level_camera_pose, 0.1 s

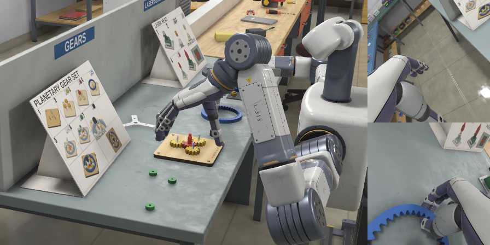R 158 810 2236, 0 100 0, -39 0 92, 12, tips 15 33 124, 23 60 125, 6 60 125, -10 40 65, -21 39 59. L 39 489 1157, 0 100 0, 96 0 -27, 96, tips 15 12 123, 21 -106 124, 4 -106 125, -13 -107 122, -28 -104 102. Camera 828, 2 37 93, 100 -5 0
R540703809500600500461500592012t500500500i500500500m500500500r500500500l500500500 L510622539500600500596500473096t500500500i500500500m500500500r500500500l500500500

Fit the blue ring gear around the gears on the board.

R539697808500600500461500592000t503527489i498488496m499488494r500500497l501500497
